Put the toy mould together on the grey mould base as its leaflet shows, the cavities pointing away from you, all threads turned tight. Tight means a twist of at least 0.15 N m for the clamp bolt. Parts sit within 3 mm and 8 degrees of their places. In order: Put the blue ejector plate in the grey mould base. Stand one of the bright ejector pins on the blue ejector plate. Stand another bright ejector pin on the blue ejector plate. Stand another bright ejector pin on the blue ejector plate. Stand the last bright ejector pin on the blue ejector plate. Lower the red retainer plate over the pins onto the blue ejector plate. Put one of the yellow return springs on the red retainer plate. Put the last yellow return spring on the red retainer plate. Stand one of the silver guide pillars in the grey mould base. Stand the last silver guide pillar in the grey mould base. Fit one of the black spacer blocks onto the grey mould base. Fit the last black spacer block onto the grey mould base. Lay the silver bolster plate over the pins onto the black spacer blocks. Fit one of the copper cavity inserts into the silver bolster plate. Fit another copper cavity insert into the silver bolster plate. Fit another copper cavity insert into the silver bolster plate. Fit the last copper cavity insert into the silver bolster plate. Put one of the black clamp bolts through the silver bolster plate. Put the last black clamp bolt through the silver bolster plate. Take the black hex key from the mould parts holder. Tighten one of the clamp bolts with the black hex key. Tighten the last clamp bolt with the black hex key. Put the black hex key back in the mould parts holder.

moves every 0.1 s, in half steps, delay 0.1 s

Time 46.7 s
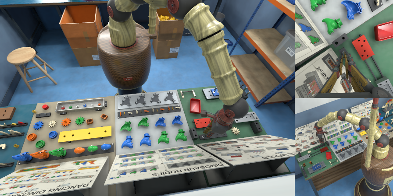C555 R585682321500600500537500593005e529550385

hold
hold
hold
hold
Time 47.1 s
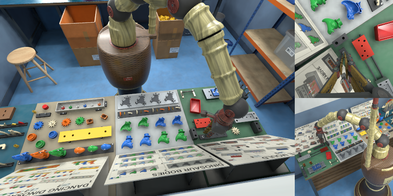C555 R585682321500600500537500593004e529550385

hold
R498472501
R501444504
R508414514500498500500
R517406532503494500500
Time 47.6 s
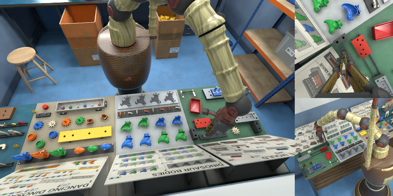C555 R586673322500600500536500593004e528543387

R536418558503488500500
R551442582504484499500
R560466595504482499500
R563474598506482498500
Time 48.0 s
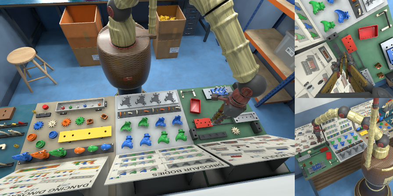C555 R596661336501600502527498596004e530534396

R561482599507482500500
R561484599507480500500
R562488601506480498500
R564490599506482498500
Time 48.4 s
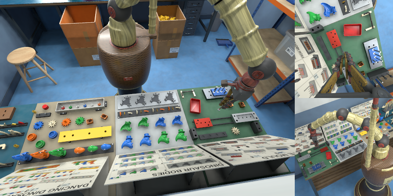C555 R609658357500600506513494599004e537532406

R562492601506482498500
R564494599506482498500
R564498599506480498500
R561502599507480500500
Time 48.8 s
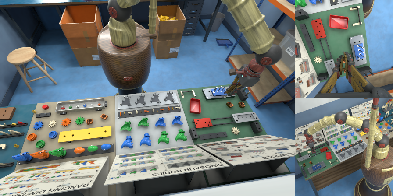C555 R623658377500600509500491600004e544534415

R561510599506482501500
R559520593504484499500
R546546575504486499500
R531564552503490498500
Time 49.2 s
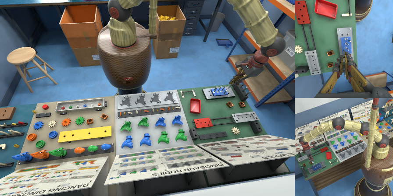C555 R635663396497599512488488599004e552541423

R512564526
R502548509500498497500
R496522501
hold
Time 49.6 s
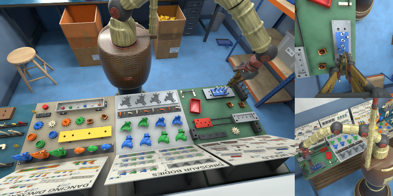C555 R637674399498599513486487598004e556548423

R497496502
hold
hold
hold
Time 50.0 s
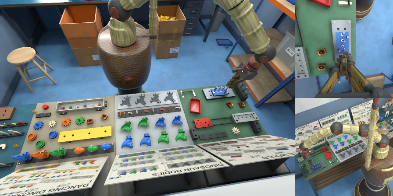C555 R637674399498599513486487598004e556548423

hold
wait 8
R498504501501500502500
R496510501
R496512501
